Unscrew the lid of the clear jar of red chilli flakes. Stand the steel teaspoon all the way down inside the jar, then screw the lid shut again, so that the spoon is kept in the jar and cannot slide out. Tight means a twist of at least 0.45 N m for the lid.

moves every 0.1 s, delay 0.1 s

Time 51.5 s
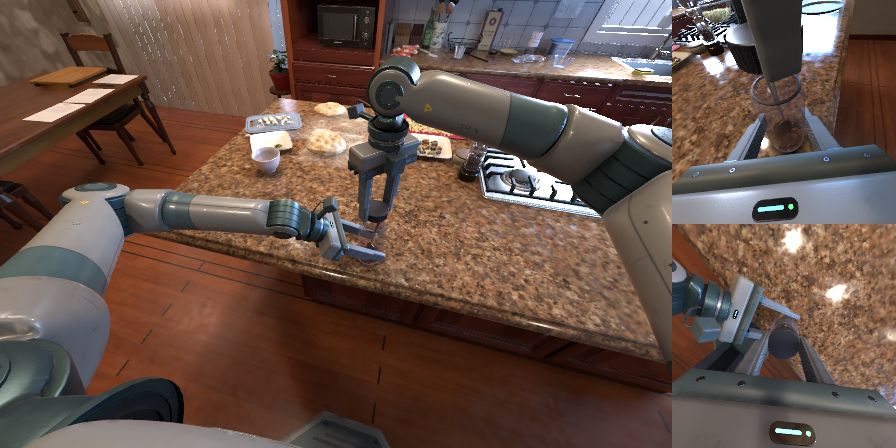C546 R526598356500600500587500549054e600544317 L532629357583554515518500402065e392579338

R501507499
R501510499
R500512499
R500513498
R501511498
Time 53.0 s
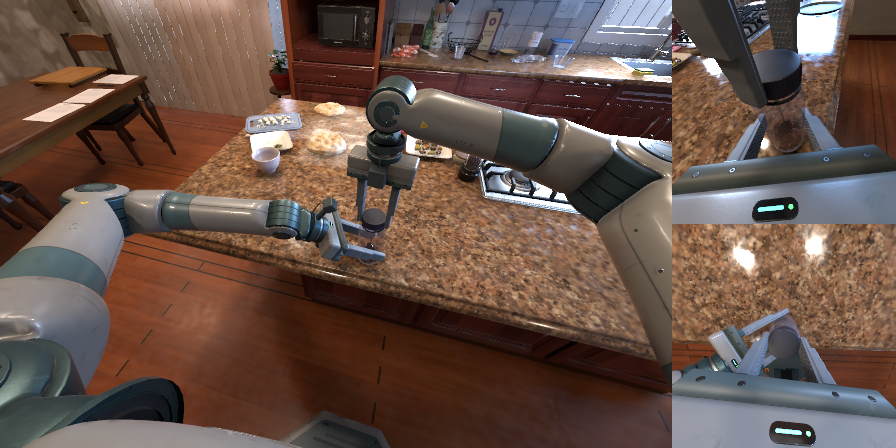C546 R526604356500600500588500453054e601548317 L532629357583554515518500402065e392579338

R500501498500573500500
R500501498500573500500
R500501499500572500500
R500501499500572500500
R500501499500572500500
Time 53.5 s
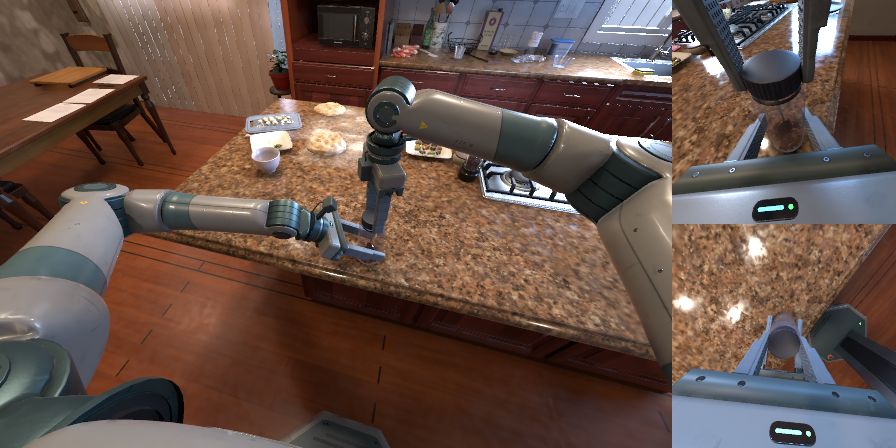C546 R526604356500600500506500400054e601548317 L531629357583554515518500402065e392579338

R500501499500573500500 L501499498
R500501499501573500500
R500501499501573500500
R500501499501573500500
R500501499501573501500
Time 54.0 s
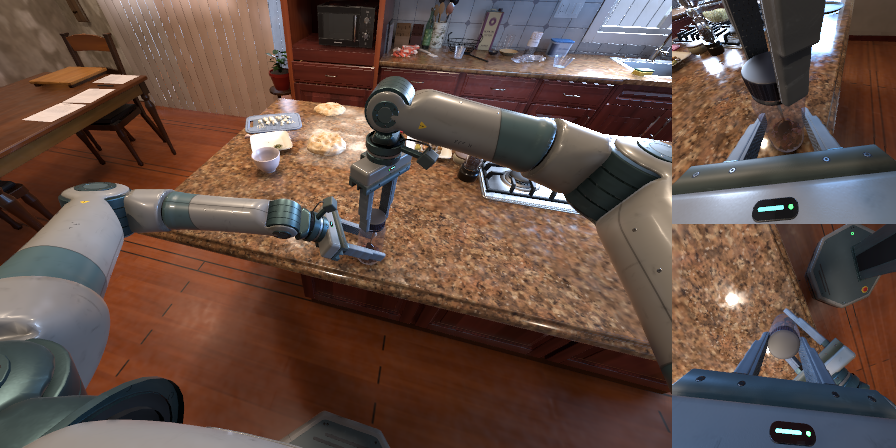C546 R526605356501600500424500435054e600548318 L531629357583554515518499402065e392579338

R500501499501572501500 L501499498501500500500
R500501500501571500500
R500501500501568500500
R500501500501563500500
R501501500501556500500
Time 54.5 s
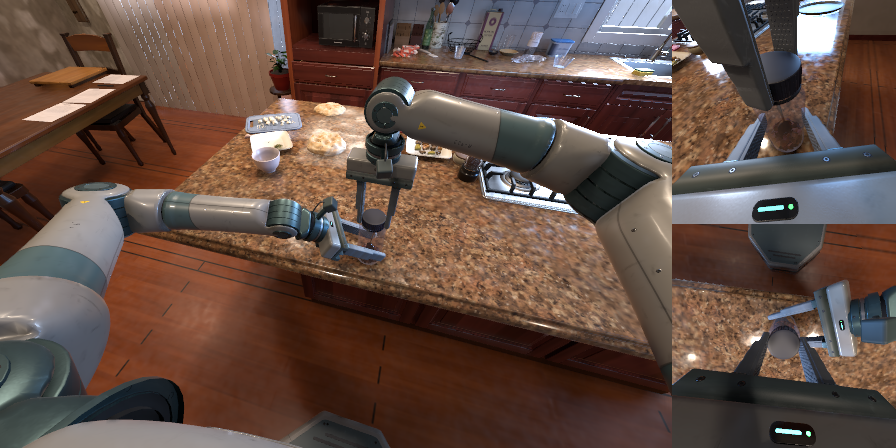C546 R526605356501600500405501530054e600548318 L532629357583554515518500402065e392579338

R501501500501547501500
R501501500501539501500
R501500500501531500500
R501500500501525500500
hold
